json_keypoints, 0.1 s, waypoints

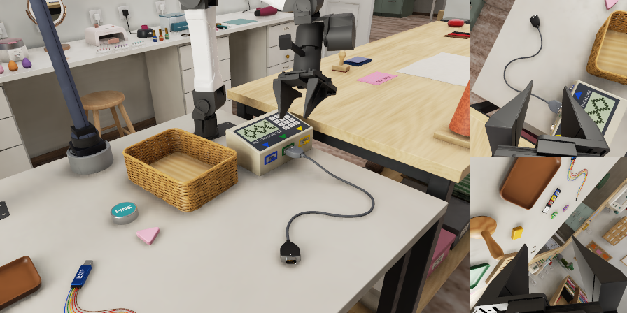R 291 -324 126, 78 16 -61, 28 78 56, 75. L 367 317 155, 35 -44 -83, -92 -31 -22, 52. Camera 844 -187 448, -70 52 -49, 61 79 -4
{"right": {"points": [197.8, -343.4, 198.8, 277.8, -361.4, 99.2, 304.0, -287.0, 152.0]}, "left": {"points": [325.3, 369.6, 254.5, 333.9, 306.1, 146.8, 400.3, 328.5, 162.9]}}

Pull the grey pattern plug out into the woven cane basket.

{"left": {"points": [331.8, 377.1, 249.7, 329.4, 318.5, 138.9, 398.7, 326.7, 156.5]}}
